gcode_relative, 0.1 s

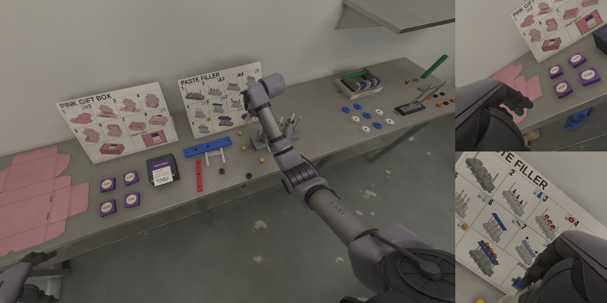R 654 -448 195, 0 0 -100, 97 -24 0, 4, tips 15 37 125, 21 56 126, 5 55 125, -12 42 56, -28 40 51. L 443 359 216, 0 0 -100, -100 0 0, 96, tips 15 12 123, 26 -105 124, 5 -106 125, -16 -106 122, -40 -102 103. Base. Head -34 58. Camera 217 -38 776, 44 -30 -85, -56 -83 0

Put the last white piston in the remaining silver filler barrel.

T1 G91 G1 X-15.1 Y-7.7 Z9.4 A0.8 B-0.6 C0.0 S0.0
